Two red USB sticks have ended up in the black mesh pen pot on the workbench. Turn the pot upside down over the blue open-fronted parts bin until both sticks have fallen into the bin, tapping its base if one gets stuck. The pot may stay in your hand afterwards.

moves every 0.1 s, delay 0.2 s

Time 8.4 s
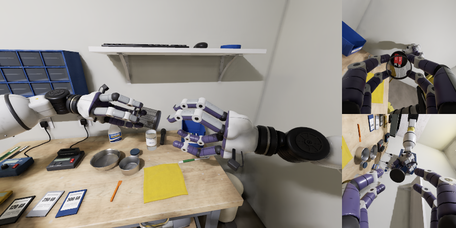C522 R503552355408501538487405470100t529437734i529562734m471562734r471438734e686551270 L463548374598513487500431427053t530539733i529460733m471461733r471539733e300553300

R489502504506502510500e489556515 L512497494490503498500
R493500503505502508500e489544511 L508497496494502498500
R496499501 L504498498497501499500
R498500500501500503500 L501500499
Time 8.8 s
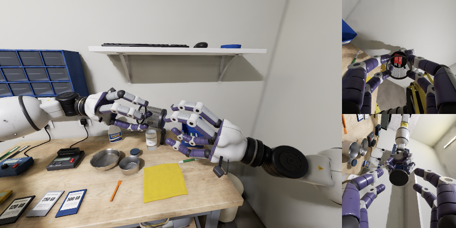C523 R499552358410485541499407463100t529437734i529562734m471562734r471438734e682571276 L469546371598507480494420440053t530539733i529460733m471461733r471539733e304552305

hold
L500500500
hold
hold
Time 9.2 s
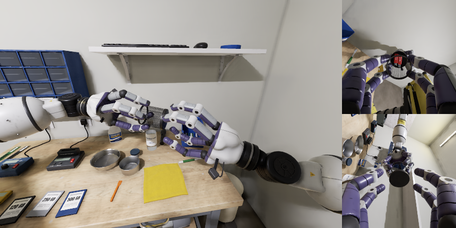C522 R498552358411480541502408460100t529437734i529562734m471562734r471438734e681579278 L470546370598506479493419442053t530539733i529460733m471461733r471539733e304552306

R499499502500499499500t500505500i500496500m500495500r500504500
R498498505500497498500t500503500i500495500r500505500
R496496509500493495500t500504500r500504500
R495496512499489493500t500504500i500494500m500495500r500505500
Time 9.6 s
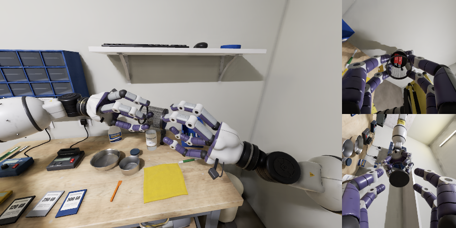C523 R498552358411480541503408460099t529437734i529562734m471562734r471438734e681579278 L470546370598506479493419442053t530539733i529460733m471461733r471539733e304552306

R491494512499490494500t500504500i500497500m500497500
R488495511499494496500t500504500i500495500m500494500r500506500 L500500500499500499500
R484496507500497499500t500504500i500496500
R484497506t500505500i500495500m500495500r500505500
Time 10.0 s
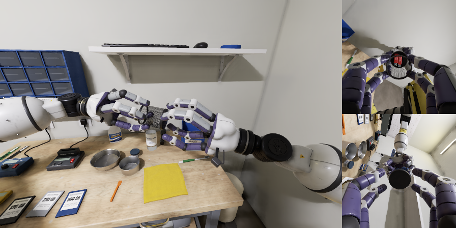C523 R495550362405488529499408461086t529444735i529555734m471556734r471444734e676587283 L470546370598506479493419442053t530539733i529460733m471461733r471539733e304552306

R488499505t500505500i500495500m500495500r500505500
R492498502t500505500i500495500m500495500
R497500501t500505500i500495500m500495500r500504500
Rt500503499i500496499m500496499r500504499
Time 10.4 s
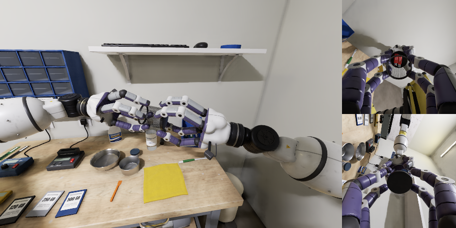C523 R489549365404489526500408461076t529449735i529551734m471550734r471450734e670587289 L470546370598505479492418443053t530539733i529460733m471461733r471539733e304552306

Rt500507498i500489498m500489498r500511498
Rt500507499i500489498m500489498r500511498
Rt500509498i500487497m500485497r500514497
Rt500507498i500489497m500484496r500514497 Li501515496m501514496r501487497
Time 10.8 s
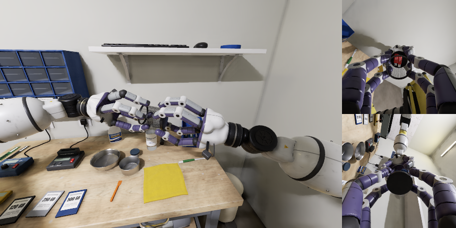C523 R488549365404489527500408461063t529455734i529544733m471545734r471456733e670586289 L470546370598506479492419443053t530539733i529460733m471461733r471539733e304552306

Ri500489497
hold
Rr500514497
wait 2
Lt500495499i501507499m501507499r501493499
Lt500499500i500501500m500501500r500499500
Lt500502500i500498500m500498500r500502500
Lt500504500i500496500m500496500r500504500
Ri500491498 L500500500500500500500t500511500i500490500m500490500r500512500
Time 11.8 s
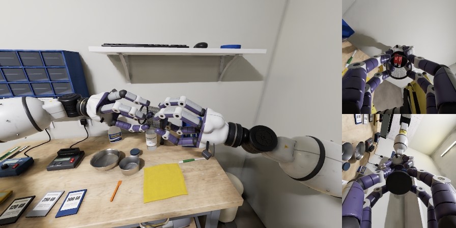C523 R488549365404489527500408461051t530462732i529538732m471542733r471459733e670585289 L470546370598506479493419442055t530540734i529460734m471460734r471539734e304552306

L500500500t500522500i500475500m500475500r500524500
Rr500515496 Lt500522500i500476500m500472500r500523500
Li500484501m500483501r500516501
Lt499506501m500495501
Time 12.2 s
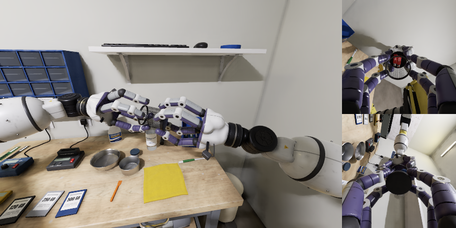C523 R488549365404489527500408461051t530461732i529537732m471541733r471458733e670586289 L470546370598506479493419442079t530553734i529448734m471448734r471552734e304552306

Li500499500m500501500
Lm500502500
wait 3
R501500500500501500500 L498500500
R505501499501502501500 L496500501
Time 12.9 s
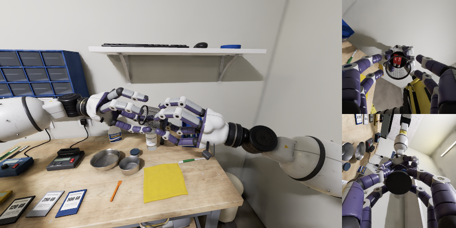C523 R488549365404489527499408462051t530461732i529537732m471541733r471458733e670585289 L470546370598506479493419442110t529568735i529432734m471432735r471568735e304552306

R510502500501504502500 L492499502
R516505503502506504500 L488499503
R519507508502509505500m500487497 L482498504
R521511514502512507500 L478498506
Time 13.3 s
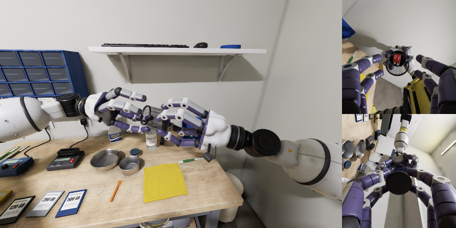C523 R491549365406487531500408460051t530461732i529537732m471541733r471458733e672584287 L468546371598506479493419442110t529568735i529432734m471432735r471568735e304553305

R522512520502514508500e511496489 L474498507
R522515524501515508500e507492494 L474499507
R521513525499516508500e502490499 L475498506
R520513526497516507500t500504499e498491503 L477498506
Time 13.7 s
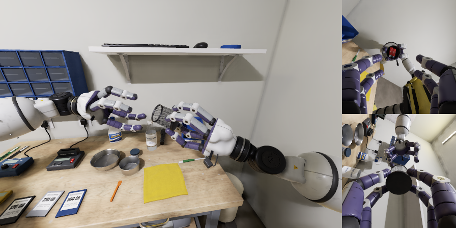C523 R501553372415477546501410457051t530461732i529537732m471541733r471458733e677585281 L458545373598506480493419442110t529568735i529432734m471432735r471568735e301554301

R519511525497516507500e496491506 L480498505
R518512524496517506500e494492509 L484499504
R518511523495517506500e490494512 L488499503
R516509521494517506500 L493500501
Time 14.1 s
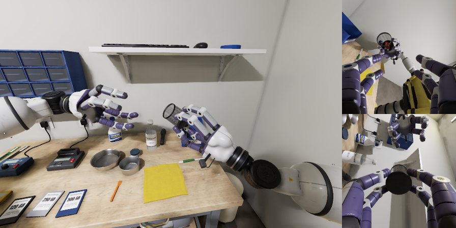C523 R510558384430470565502409459051t530461732i529537732m471541733r471458733e677583282 L449544376598506480493419442110t529568735i529432734m471432735r471568735e299555298

R516508521493517506500 L496500502
R513508519493517505500
R513508518493518505500e478498522
R511508517492518504500
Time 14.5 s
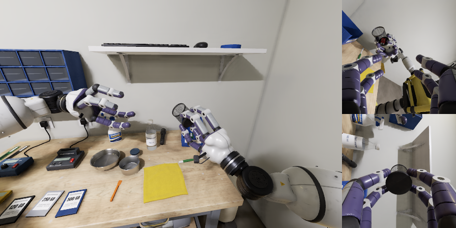C523 R518561393450470581501406466051t530461732i529537732m471541733r471458733e673582286 L446544376598506479493419442110t529568735i529432734m471432735r471568735e298555297

R510507516492518504500
R508507515491518504500
R507508515492517504500e465502527
R505508515492518503500e461499529
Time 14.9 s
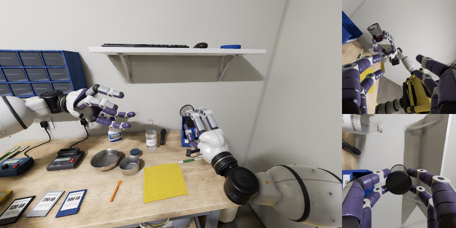C522 R524565400470476592500403475051t530461732i529537732m471541733r471458733e664582295 L446544376598506479492419442110t529568735i529432734m471432735r471568735e298555298

R503508515492517502500e459500528
R501507514491516502500r500516495e458501526
R500507512492514502500e462501522
R499506509494512501500
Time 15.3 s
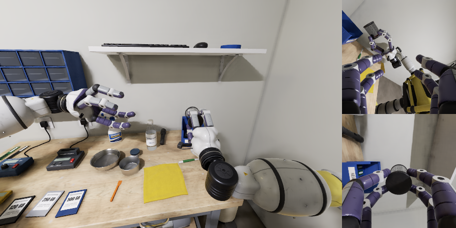C523 R529569406493486599499401486051t530461732i529537732m471541733r471458733e651582305 L446544376598506479492419442110t529568735i529432734m471432735r471568735e298555297

R498505506496509501500
R498503504497506501500
R498501502
hold
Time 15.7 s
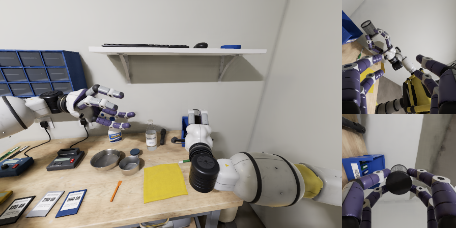C523 R530572410510495599499400495051t530461732i529537732m471541733r471458733e638583312 L446544376598506479492419442110t529568735i529432734m471432735r471568735e298555297

hold
hold
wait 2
R500504502499500500500
R500508504498500500500
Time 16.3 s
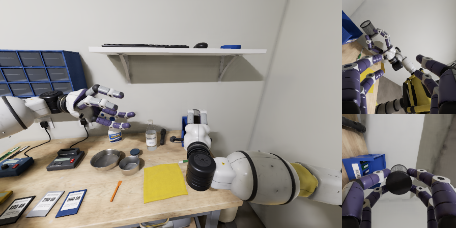C523 R530573411513497599500400497051t530461732i529537732m471541733r471458733e636584313 L446544376598506479493419442110t529568735i529432734m471432735r471568735e298555297

R502516507496500500500e502504499
R503523509495499501500e505506497
R505530512492498501500e508508495
R506532513490498501500e508507495
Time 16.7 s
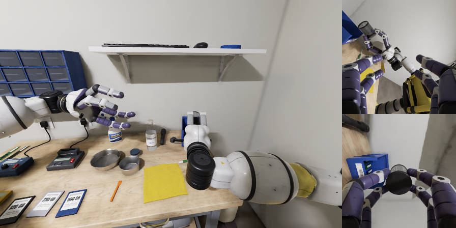C523 R530577413513501599500400501051t530461732i529537732m471541733r471458733e636584313 L446544376598506479493419442110t529568735i529432734m471432735r471568735e298555297

R506530515488498501500e507504496
R504525516486498501500e504499498
R503516517483499502500i501492498m501487497e498491502
R502506516482500502500i501492498m501487497r501516496
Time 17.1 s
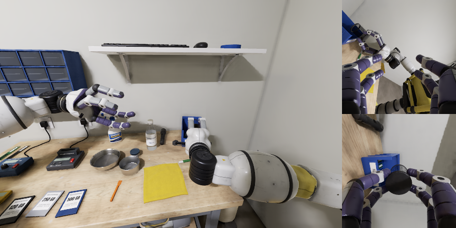C523 R532591419511515598501401515051t530461732i529537732m471541733r471458733e638587312 L446544376598506479493419442110t529568735i529432734m471432735r471568735e298555297

R501498515481500502500i501492498m501487497r501516496
R501495516481499502500i501492498m501487497r501516496
R501495517482499502500i501492498m501487497r501516496
R502495518484500502500i501492498m501487497r501516496e488481507
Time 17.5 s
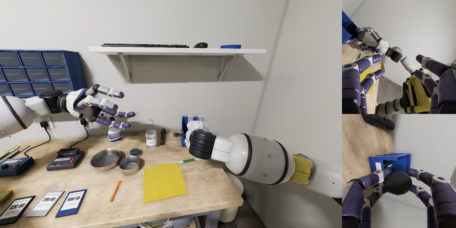C523 R533595426510540591504408540051t530461732i529537732m471541733r471458733e636583314 L446544376598506479492419442110t529568735i529432734m471432735r471568735e298555297

R502496518486500502500i501492498m501487497r501516496e487482507
R501497516488500501500i501492498m501487497r501516496
R501498513490500501500i501492498m501487497r501516496
R501498513491499501500i501492498m501487497r501516496
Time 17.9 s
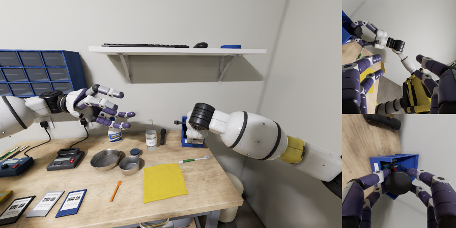C523 R533594433508560579506420560051t530461732i529537732m471541733r471458733e630575317 L446544376598506479492419442110t529568735i529432734m471432735r471568735e298555297

R502497513491500501500i501492498m501487497r501516496
R502498513491500501500i501492498m501487497r501516496
R501497512492500501500i501492498m501487497r501516496
R502494512492500501500i501492498m501487497r501516496
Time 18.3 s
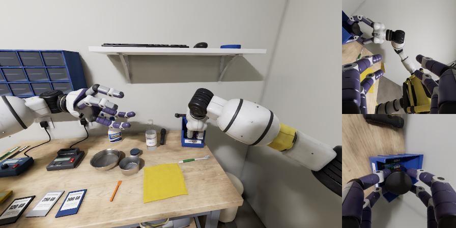C522 R534594438507572569507431572051t530461732i529537732m471541733r471458733e624570319 L446544376598506479493419442110t529568735i529432734m471432735r471568735e298555297

R501488511491500501500i501492498m501487497r501516496
R500482510489500501500i501492498m501487497r501516496
R500474506489501501500i501492498m501487497r501516496
R500466503489501501500t499504500i501492498m501487497r501516496e469465504
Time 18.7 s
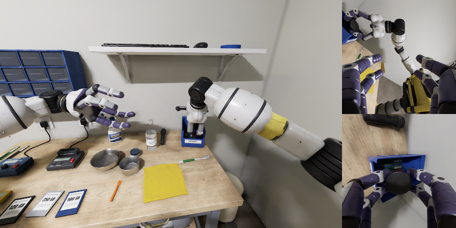C523 R534592442506582558508442581051t530461732i529537732m471541733r471458733e616565322 L446544376598506479493419442110t529568735i529432734m471432735r471568735e298555297

R500462498491501501500i501492498m501487497r501516496e471463503
R499462495492500500500i501492498m501487497e475467499
R499468493495500500500t500504499i501492498m501487497r501516496e482474499
R499475493497501499500i501492498m501487497r501516496
